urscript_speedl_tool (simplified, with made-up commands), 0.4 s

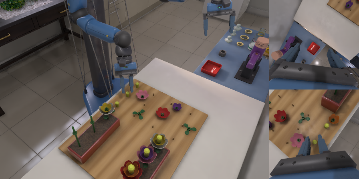R -31 655 650, 8 85 -52, -99 0 -16, 28. L 374 458 825, 18 95 -25, -96 23 19, 94. Base. Camera 711, 0 71 71, 100 0 0

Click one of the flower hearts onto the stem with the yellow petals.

right: speedl(in_tool([-0.014, 0.000, 0.025, 0.00, 0.00, 0.00]), a=5)
right: rq_move(179)
left: speedl(in_tool([0.000, 0.000, 0.000, 0.00, 0.00, 0.00]), a=5)
left: rq_move(0)
set_base([0.000, 0.000, 0.000])
